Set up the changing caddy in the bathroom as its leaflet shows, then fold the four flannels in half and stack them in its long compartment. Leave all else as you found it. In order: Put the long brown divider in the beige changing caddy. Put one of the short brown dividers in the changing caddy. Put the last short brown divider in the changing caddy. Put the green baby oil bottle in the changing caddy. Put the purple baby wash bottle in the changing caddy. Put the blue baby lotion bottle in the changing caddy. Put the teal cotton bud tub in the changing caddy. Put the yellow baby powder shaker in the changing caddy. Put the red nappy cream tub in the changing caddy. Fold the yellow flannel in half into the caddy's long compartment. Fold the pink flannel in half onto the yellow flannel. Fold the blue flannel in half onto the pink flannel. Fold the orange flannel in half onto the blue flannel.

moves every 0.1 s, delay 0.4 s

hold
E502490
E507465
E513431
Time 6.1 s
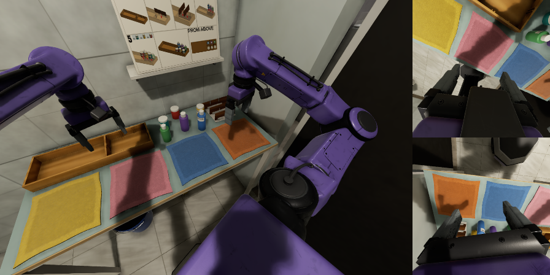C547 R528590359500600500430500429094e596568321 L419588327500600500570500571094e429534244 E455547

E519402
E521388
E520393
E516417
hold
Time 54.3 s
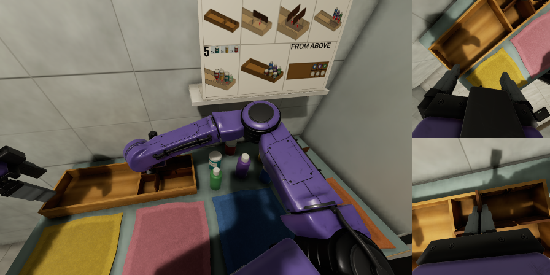C542 R448627343491587549598500518009e533557326 L391590299517597520577500436094e378542205 E475542

R500507500
R500507500
R500507500
hold
hold
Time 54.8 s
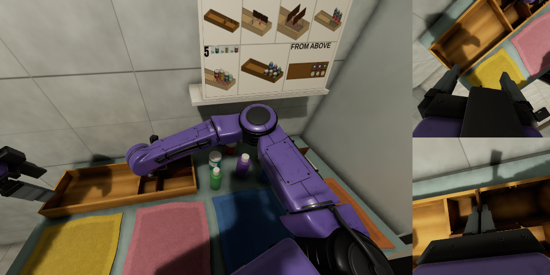C542 R448631343491586549598500518009e533560326 L391590299517597520577500436094e378542205 E475542

hold
R500504500500500500507
hold
R500503500500500500510
R500502500499500499507
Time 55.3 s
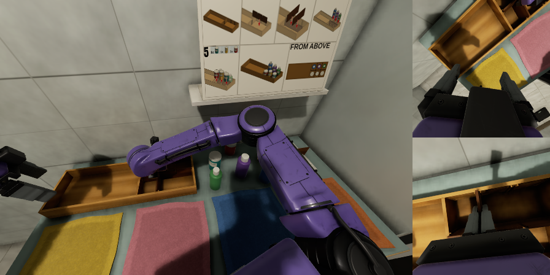C542 R448632343491586549598500518009e532560327 L391590299517597520577500436094e378542205 E475542

R500498500500500500508
hold
R501497500500500500515
hold
hold
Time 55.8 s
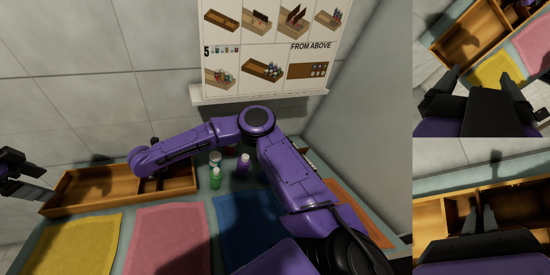C542 R448632343491587549598500518017e532560326 L391590299517597520577500436094e378542205 E475542

hold
hold
R500494499
R500487499
R500478498
R501471498e506488498
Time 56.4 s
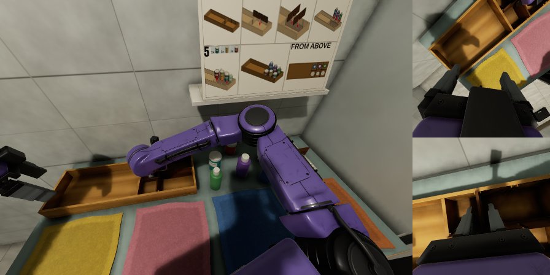C542 R448632343491587549598500518032e533560326 L391590299517597520577500436094e378542205 E475542

R504467496e508486498
R508466495e512484498
R516468492
R525471488
R533473485
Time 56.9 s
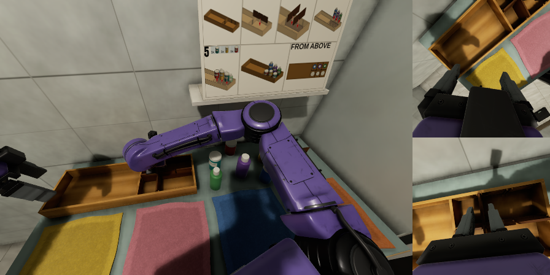C542 R448622342491587549598500518032e535555325 L391590299517597520577500436094e378542205 E475542

R538475483
R542476483e540485495
R545478484500501500500e543488494
R549482489500503500500e546492493
R552486495500505500500e548494490
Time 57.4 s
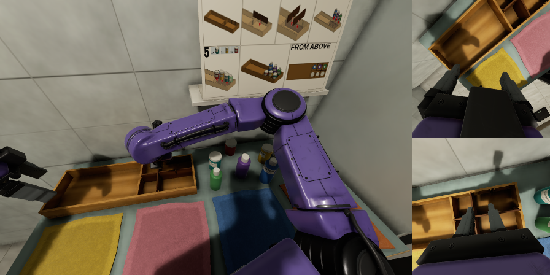C542 R460608337491587549598500518032e547546324 L391590299517597520577500436094e378542205 E475542

R555490500500507500500e550500489
R556493504500508500500e552505487
R557495507501509500500e553511486
R558497509501509500500e553517484
R559498510501510500500
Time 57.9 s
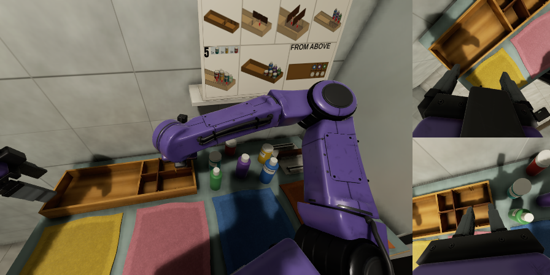C542 R483600333492586550599501513032e569542320 L391590299517597520577500436094e378542205 E475542

R559498510500510500500
R559499510500510500500
R558499511501510500500
R558499511501510500500
R558499511501511500500
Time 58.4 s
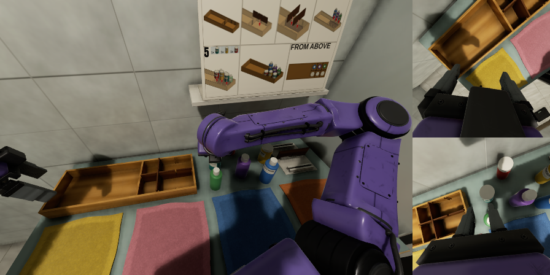C542 R510598337498585552600503499032e594551312 L391590299517597520577500436094e378542205 E475542

R558500512501512501500
R557500513501514501500
R557502513502515502500
R557503511502517502500
R555505509503518503500
